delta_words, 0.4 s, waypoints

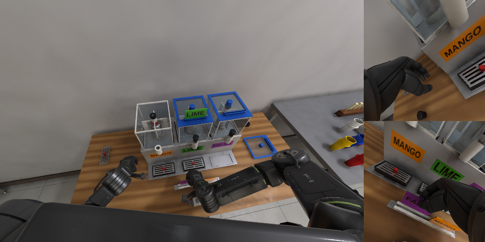R 36 683 150, -21 98 -2, -9 0 100, 0, tips 13 34 104, 20 45 105, 6 47 105, -8 34 49, -18 34 44. L -235 629 203, -2 100 5, 24 5 -97, 16, tips 13 -24 105, 20 -54 105, 5 -53 105, -8 -34 56, -18 -33 50. Base. Head 5 52. Camera 770, 0 79 62, 100 0 0

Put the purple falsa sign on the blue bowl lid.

R right 10 up 93 away 33 tipright 1 open 1t502517492i497490496m499492496r500501499l500500500 L right 0 tipaway 0 close 1t500501500i500500500m500501500r500500500l500500500 B500500500
